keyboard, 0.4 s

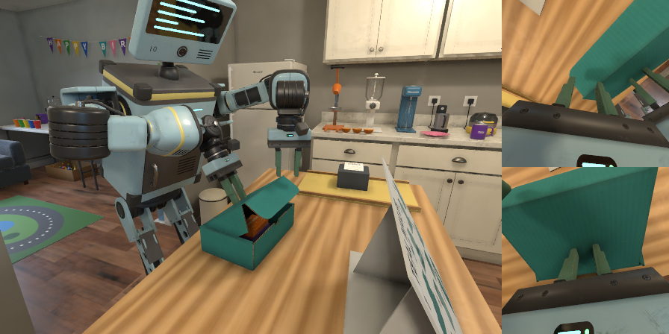R -38 300 670, 44 86 -25, -50 0 -87, 28. L 100 232 687, 0 100 -1, -100 0 1, 38. Base. Camera 1274, 0 30 95, 100 1 0

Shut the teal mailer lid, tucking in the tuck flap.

L> d19 f55 s59 k3 l6 x38
